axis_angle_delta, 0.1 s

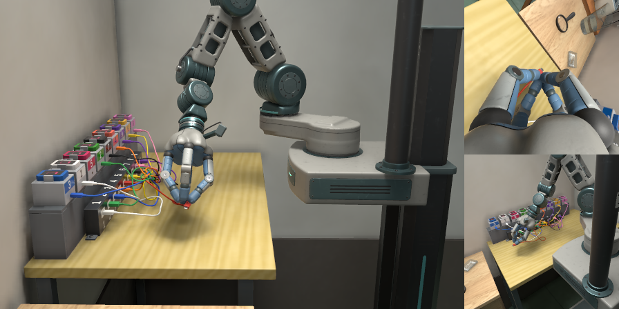R 420 256 103, 2 71 -70, 99 8 11, 8, tips 0 -17 158, 8 0 157, 0 11 158, -9 0 157. Base. Camera 267 1257 479, 5 -96 -27, -100 -5 0

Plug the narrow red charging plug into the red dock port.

position: 1.6 -0.7 1.8; rotation: 0.05 0.11 -0.99 9.1; gripper: 0.0; thumb: 0.0 1.3 -0.7; index: -1.7 0.0 -1.0; middle: 0.0 -1.9 -1.1; ring: 1.7 0.0 -1.0
base: 0.0 0.0 0.0
